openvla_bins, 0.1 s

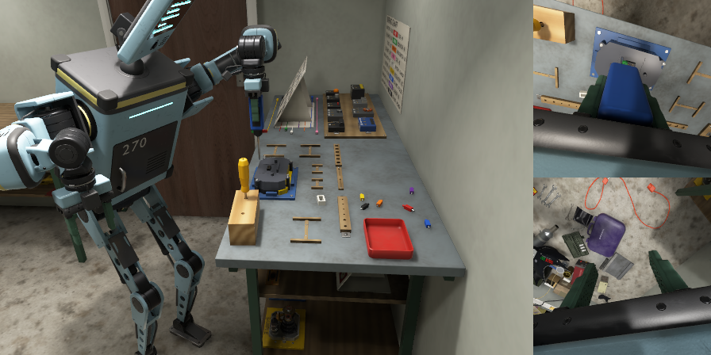R -398 124 925, 5 89 44, 69 -35 63, 70. L -32 -199 1279, 6 90 44, 9 -44 89, 42. Base. Camera 650, -4 -89 -44

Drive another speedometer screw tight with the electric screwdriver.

128 128 128 128 128 128 162 131 120 145 128 129 128 74 128 128 128
